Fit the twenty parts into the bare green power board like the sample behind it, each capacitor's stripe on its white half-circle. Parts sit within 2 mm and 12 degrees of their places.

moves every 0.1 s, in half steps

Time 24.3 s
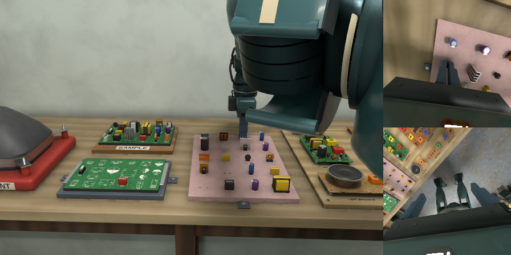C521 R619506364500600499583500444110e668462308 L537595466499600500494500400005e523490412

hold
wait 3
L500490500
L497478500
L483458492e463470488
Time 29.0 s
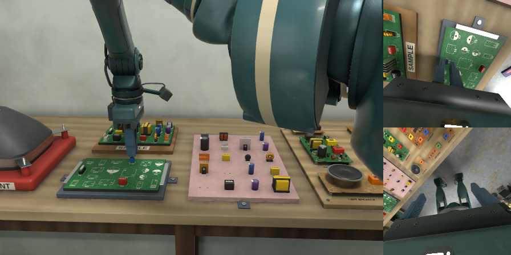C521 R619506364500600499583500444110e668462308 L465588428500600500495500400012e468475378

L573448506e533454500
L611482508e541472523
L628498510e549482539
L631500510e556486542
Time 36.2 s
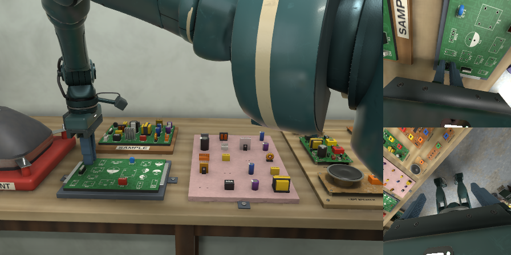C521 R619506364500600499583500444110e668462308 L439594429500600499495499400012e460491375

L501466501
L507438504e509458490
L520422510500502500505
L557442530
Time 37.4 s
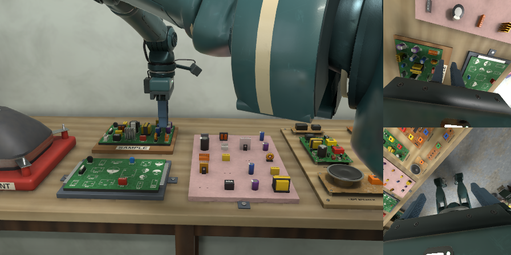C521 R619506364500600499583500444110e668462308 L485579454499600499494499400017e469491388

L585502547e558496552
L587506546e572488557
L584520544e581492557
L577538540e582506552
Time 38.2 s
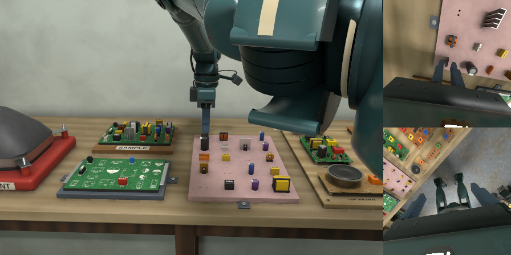C521 R619506364500600499583500444110e668462308 L510589468499600499495499400017e494494407

hold
hold
hold
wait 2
L497504500
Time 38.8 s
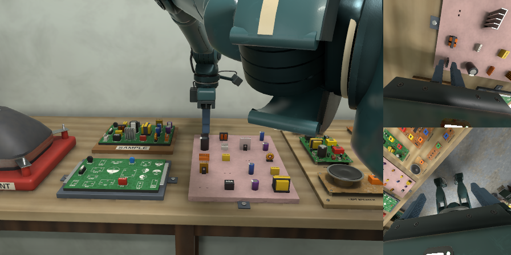C521 R619506364500600499583500444110e668462308 L511589468499600500494500400017e494494407

L496510499500498500500
L496514499
L497514500
L500518500
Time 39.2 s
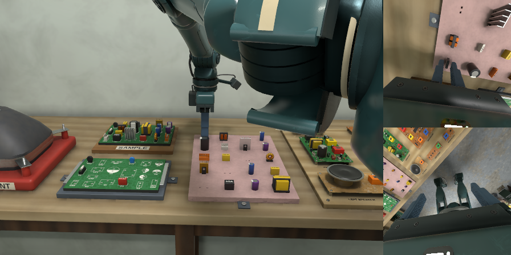C521 R619506364500600499583500444110e668462308 L510592468499600500495500400017e494496407

L500522500
L500516500
L500508500500500500483
hold
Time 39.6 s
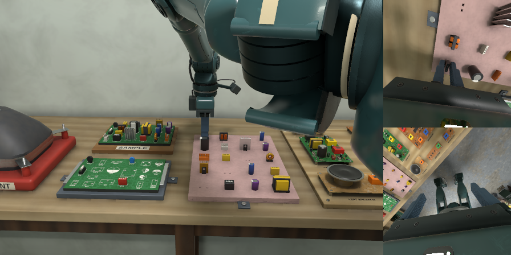C521 R619506364500600499583500444110e668462308 L510595468499600500495500400014e495498408

hold
hold
hold
hold
L500490500
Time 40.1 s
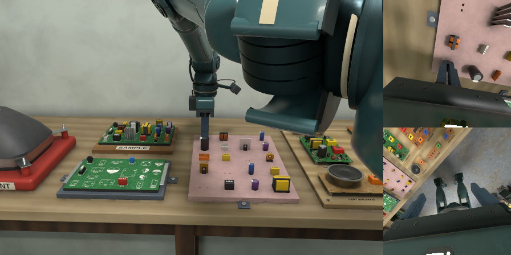C521 R619506364500600499583500444110e668462308 L510595468499600500495500400005e495498408

L497478497
L482460490
L465448476
L438454458e434466454
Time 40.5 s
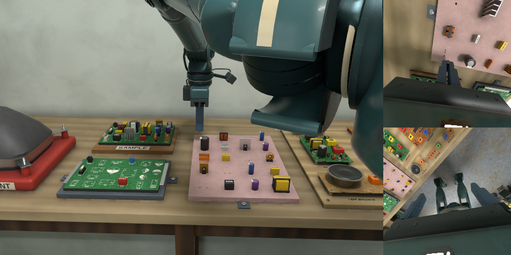C521 R619506364500600499583500444110e668462308 L505586464499600500495500400005e489493404

L419468446e419480440
L415484442e417496436
L421496445e430502440
L423502444e449490446
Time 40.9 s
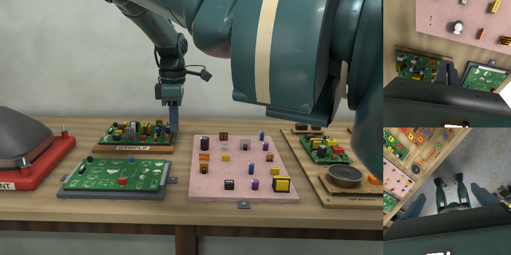C521 R619506364500600499583500444110e668462308 L489583454500600500495500400005e472491391

L419502443e468470452
L413500441e481458456
L407502435e485458457
L404506433e484468458
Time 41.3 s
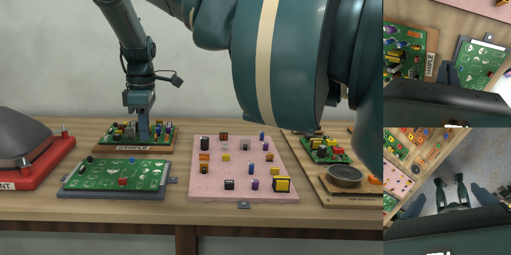C521 R619506364500600499583500444110e668462308 L471584441500600500495500400005e466483381

L412516439e486482468
L428528451
L453534468
L477530484
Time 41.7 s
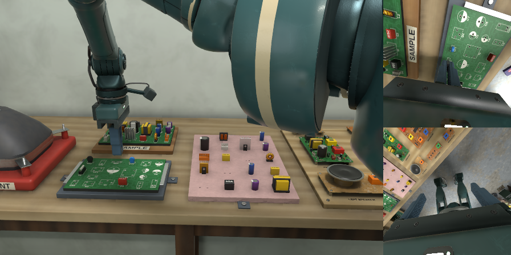C521 R619506364500600499583500444110e668462308 L456589430500600500495499400005e463482376

L491518495
L499506499
hold
L500500500
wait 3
L500502500
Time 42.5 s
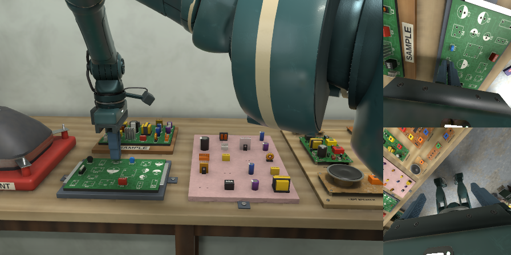C521 R619506364500600499583500444110e668462308 L455591429499600499495499400005e463484376

L500506500
L500508500
L500508500
L500506500
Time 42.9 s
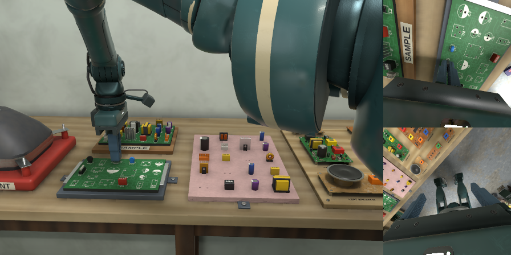C521 R619506364500600499583500444110e668462308 L455592429499600499495499400005e463484376

L500506500
L500508500
L500506500
hold
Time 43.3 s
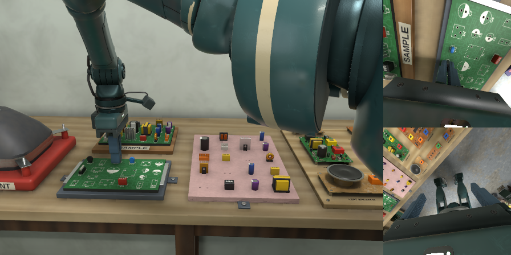C521 R619506364500600499583500444110e668462308 L455593429499600499495499400005e462485377

L500502500
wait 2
L500502500500502500510
L500502500500502500508
hold
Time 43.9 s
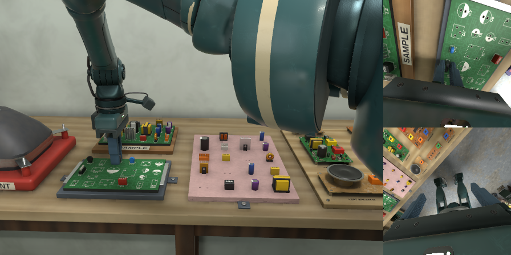C521 R619506364500600499583500444110e668462308 L455594429499600499494499400013e462486377

hold
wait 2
L500488500
L500470500
L500440500
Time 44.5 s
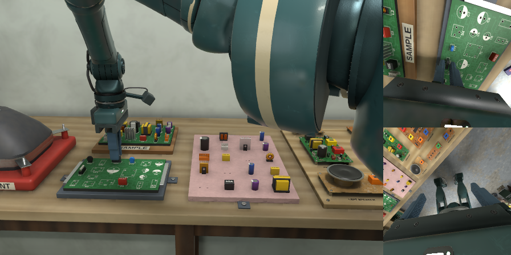C521 R619506364500600499583500444110e668462308 L455589429499600499494499400013e463484376

L507420501500500500508e514446478
L543434512
L584464527
L607486534
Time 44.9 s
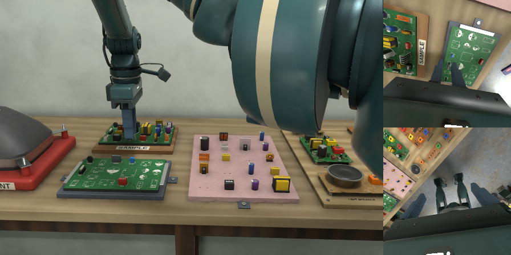C521 R619506364500600499583500444110e668462308 L467577433499600500494500400021e466475374

L614496535e527500538
L617500535e531504544
L617502535e532510548
L615500537e537512549
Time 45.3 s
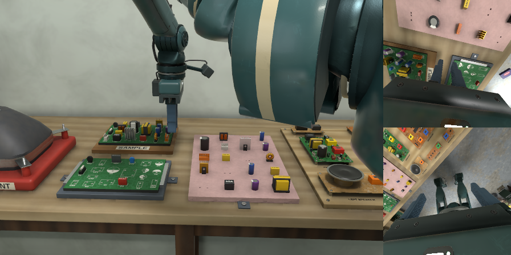C521 R619506364500600499583500444110e668462308 L489577440499600499494499400021e473476383

L615502537e545512551
L615508537e557512557
L611520535e565514559
L594536531e567520555
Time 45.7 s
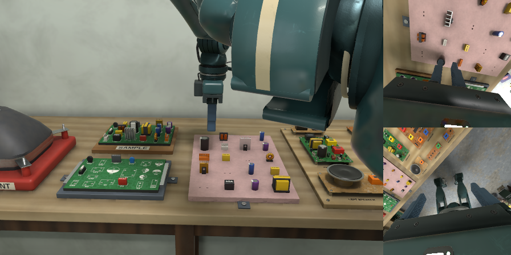C521 R619506364500600499583500444110e668462308 L516581448499600499494499400021e485478396

L571550523e558528547
L540546515e537526531
L516534506e518518516
L503518503e505510507
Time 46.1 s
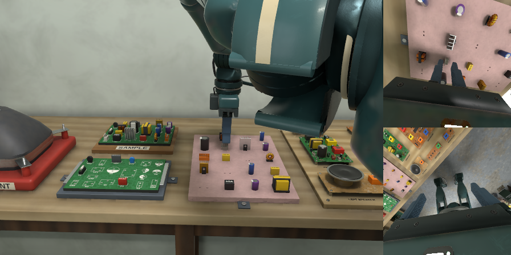C521 R619506364500600499583500444110e668462308 L523590450499600499495499400021e494484403

L500506503501500499500e501502501
hold
hold
hold
hold
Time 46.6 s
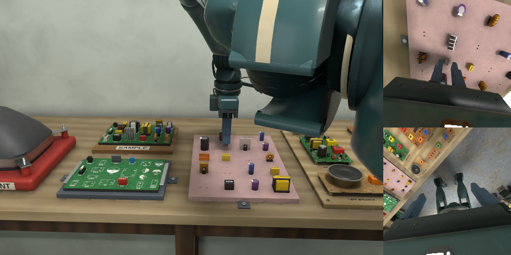C521 R619506364500600499583500444110e668462308 L523590451499600500495500400021e495484403

L497510500
L496518499
L497522500
L499522501
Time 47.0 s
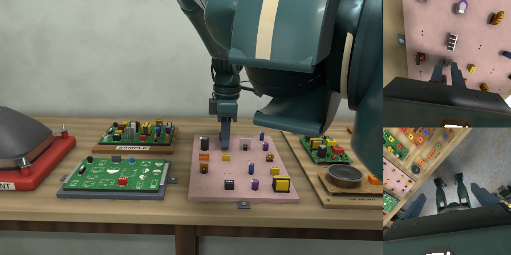C521 R619506364500600499583500444110e668462308 L523592451499600500495500400021e495486404

L500516500
L500508500500500500486
hold
hold
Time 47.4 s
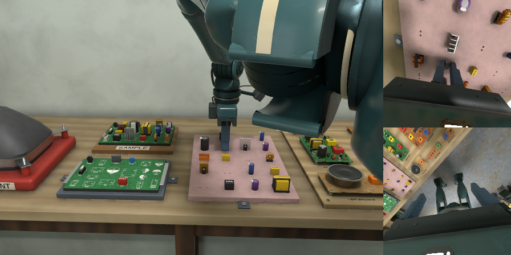C521 R619506364500600499583500444110e668462308 L523595451499600500495500400010e495487405

hold
hold
hold
L500488500
L497472497500498500500
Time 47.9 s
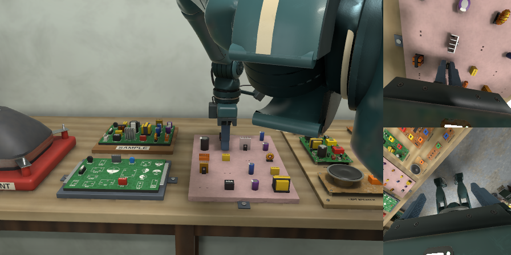C521 R619506364500600499583500444110e668462308 L523594451500600500495500400008e495487405

L482450490500492500500
L462432482500482500500e460456461
L433432467500468500500e446448443
L408446452500456500500e440450432
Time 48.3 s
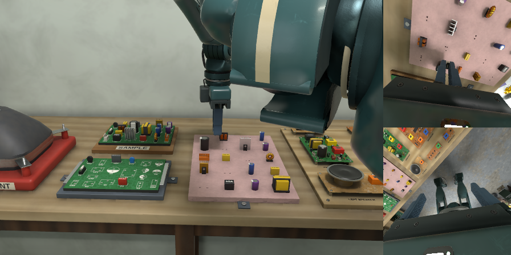C521 R619506364500600499583500444110e668462308 L517583448500600500504500400008e487478396

L394468442499448501500e444458431
L386486441499444501500e456464436
L384498441500442500500e467466441
L382500440500442500500e476470446
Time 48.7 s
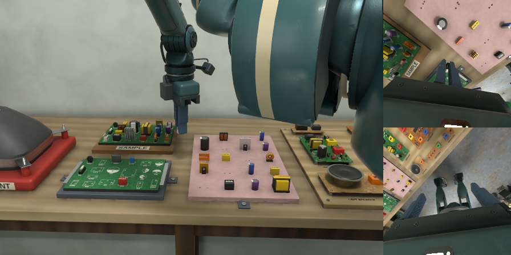C521 R619506364500600499583500444110e668462308 L491577434500600501547500411008e476470382

L382500440499442501500e480476450
L383500438499444501500e482482454
L383500438499444501500e481486459
L384502441499442501500e471498455
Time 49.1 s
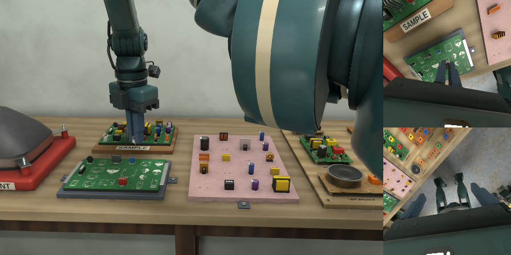C521 R619506364500600499583500444110e668462308 L466577421500600500579500439008e471465371

L384510441499442501500e465512458
L391524442500444500500e463526461
L407542451500448500500e465536476
L427554461499454501500e467544492
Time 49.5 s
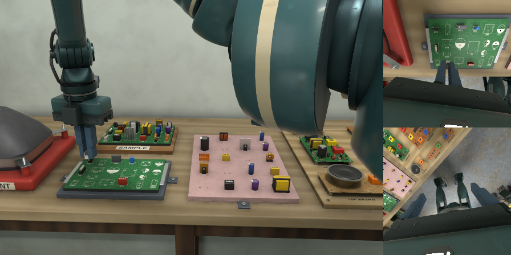C521 R619506364500600499583500444110e668462308 L443582409500600500597500476008e463471363

L456552477499466501500e475540501
L481540491499478501500e486530506
L494522497e495516506
L499506499500498500500e500502503
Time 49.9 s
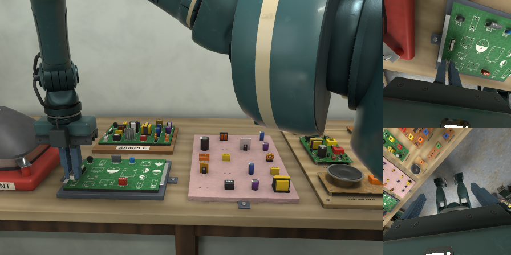C521 R619506364500600499583500444110e668462308 L438591406500600499600500494008e459477364

Le501498501
hold
hold
hold
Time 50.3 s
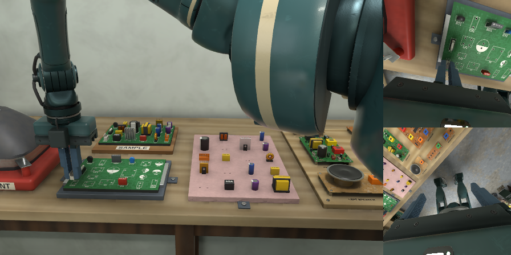C521 R619506364500600499583500444110e668462308 L437591406500600500600500494008e460477364

L501504499
L501506499
L500508500
L499508501
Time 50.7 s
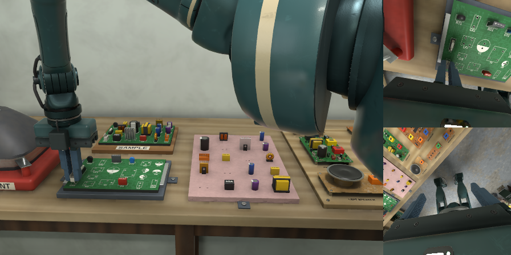C521 R619506364500600499583500444110e668462308 L437592406500600500600500494008e459478364

L500508500
L501506501
L500508500
L500506500
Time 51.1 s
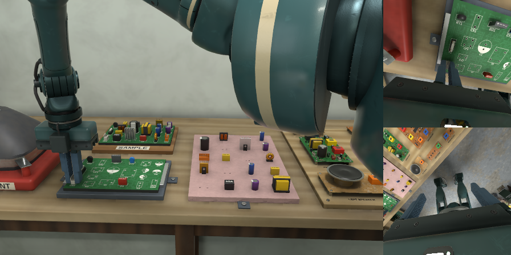C521 R619506364500600499583500444110e668462308 L438593406500600500600500494008e459479365

hold
L500502500
hold
hold
L500502500500500500507
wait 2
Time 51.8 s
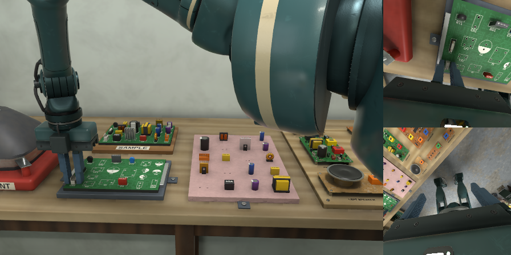C521 R619506364500600499583500444110e668462308 L438593406500600500600500494015e459479365

hold
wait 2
L500486500
L500468500
L503438500
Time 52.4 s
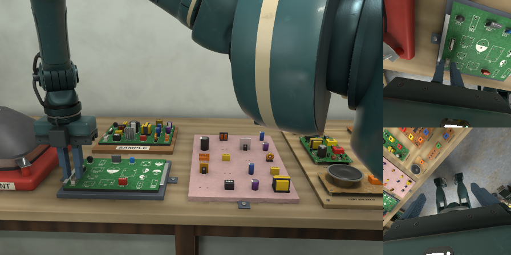C521 R619506364500600499583500444110e668462308 L438589406500600500600500494015e460477363

L513420504500502500506
L553440518500508500500
L594474533500518500500
L615496539500536500500e530478532
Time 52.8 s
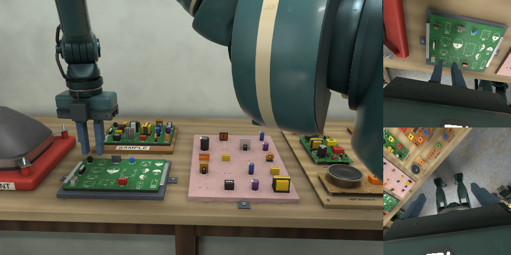C521 R619506364500600499583500444110e668462308 L452578411499600500599501484021e464468361

L617500541500550500500e526486537
L617500538499558499500e519496536
L617500538499564499500
L617502538500568500500
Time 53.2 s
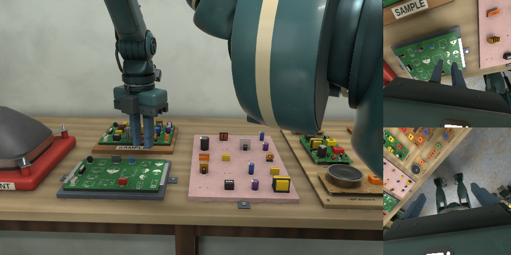C521 R619506364500600499583500444110e668462308 L474578418499600499585500448021e469466369

L617500541500568500500
L617500541501566499500e511526545
L617500541501566499500e514534550
L617506538500566500500e514546556
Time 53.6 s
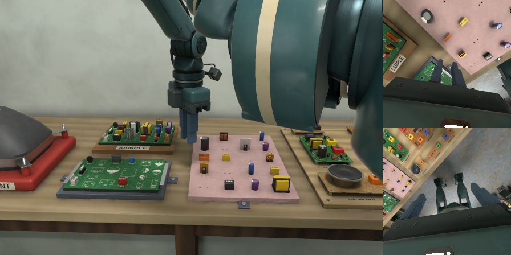C521 R619506364500600499583500444110e668462308 L502579428499600500544500410021e472472379

L614516538500566500500e516556563
L595532535500562497500e522558563
L574544526500554497500
L545544516501538499500
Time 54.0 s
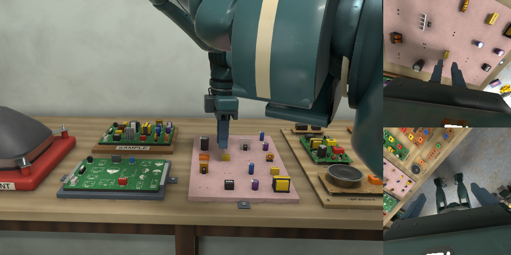C521 R619506364500600499583500444110e668462308 L520586434499600499502499400021e477484393

L522534509501524499500
L507518504
hold
L501500501501500499500
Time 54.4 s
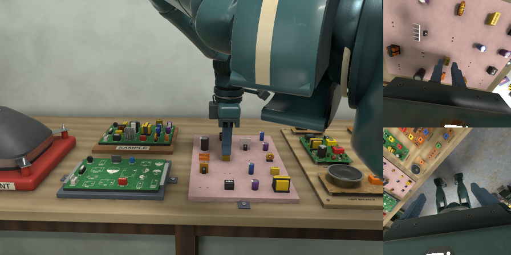C521 R619506364500600499583500444110e668462308 L522590434499600500495500400021e480486396

hold
hold
L500510500
L501520499
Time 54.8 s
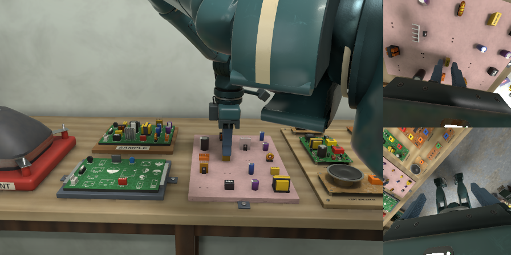C521 R619506364500600499583500444110e668462308 L522591434500600500495500400021e480487396

L500524500
L500522500
L500514500
L500506500500500500486
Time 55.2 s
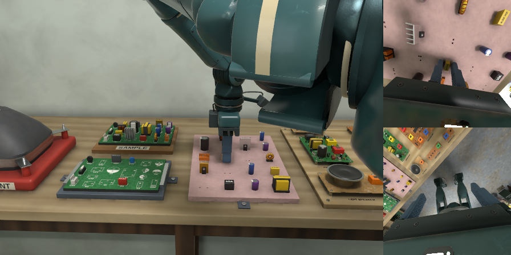C521 R619506364500600499583500444110e668462308 L522595434499600500495500400021e481489398

L500502500
hold
hold
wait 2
L500488500
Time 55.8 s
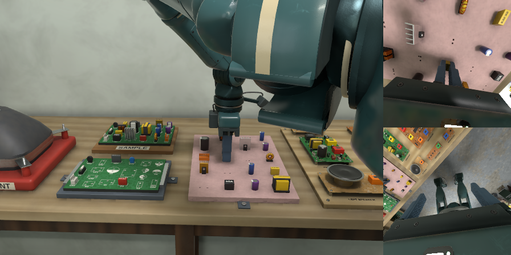C521 R619506364500600499583500444110e668462308 L522595434499600500495500400009e481489398

L497474500
L480452498500494500500
L457438497500486500500e458476454
L427450494500468500500e456470444
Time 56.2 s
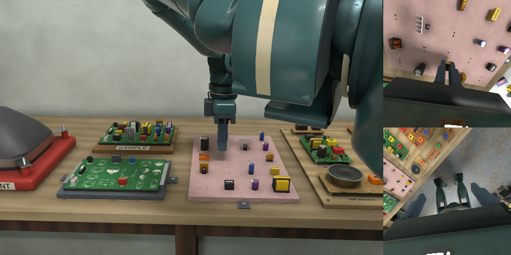C521 R619506364500600499583500444110e668462308 L518586434500600500500500400009e475485392

L399470492500448500500e466464445
L385488493500428500500e479458452
L382496493500414500500e488464462
L381500492499408501500e493472469
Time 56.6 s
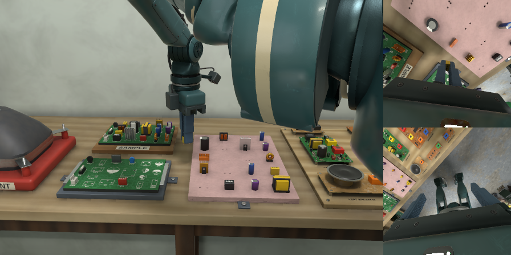C521 R619506364500600499583500444110e668462308 L495582433500600500548500412009e470478381

L381500492499408501500e493480475
L381500492500410500500e493486481
L381500492500412500500
L382500493499422501500
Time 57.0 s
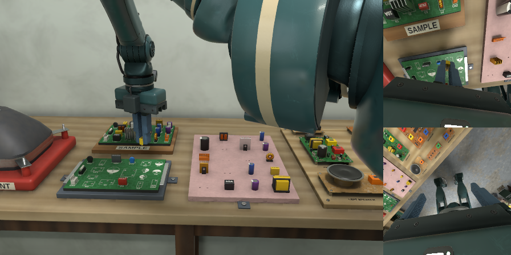C521 R619506364500600499583500444110e668462308 L472582431500600500589500455009e468475376

L386504492499438501500
L405520492499462501500
L429536495500482500500
L462542498
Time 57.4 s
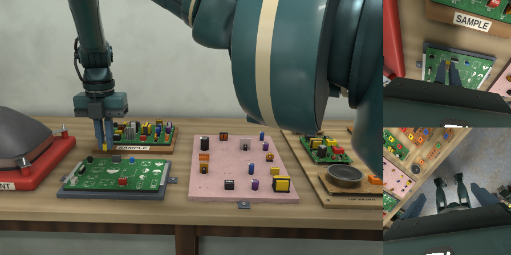C521 R619506364500600499583500444110e668462308 L448586429500600499600500494009e463481375

L487538499
L500522500
L500506500500500503500
hold
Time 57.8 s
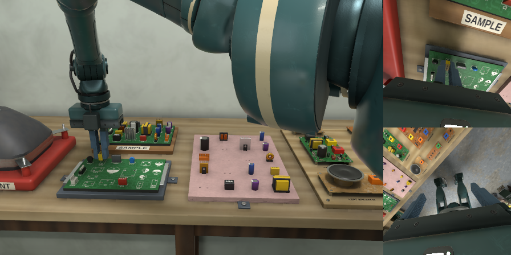C521 R619506364500600499583500444110e668462308 L447591429500600499600500494009e463485376

hold
hold
L503504500
L503506500
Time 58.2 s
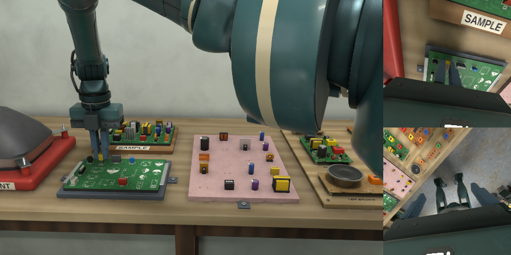C521 R619506364500600499583500444110e668462308 L447591429499600500600501494009e463485376

L500508500
L500508500
L500508500
L500506500
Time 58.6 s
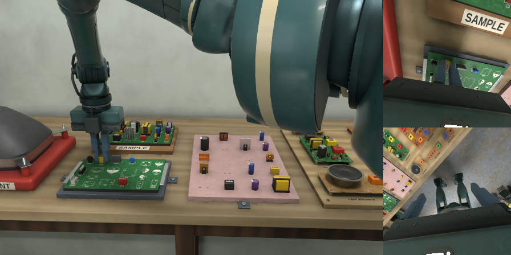C521 R619506364500600499583500444110e668462308 L447593429499600499600501494009e462486377

L500506500
L500506500
hold
hold
L500504500500500500507
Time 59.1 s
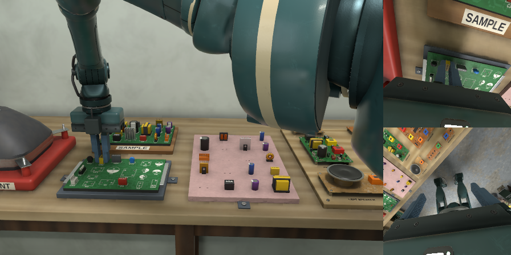C521 R619506364500600499583500444110e668462308 L447593429499600499600501494009e462486377

hold
hold
hold
hold
hold
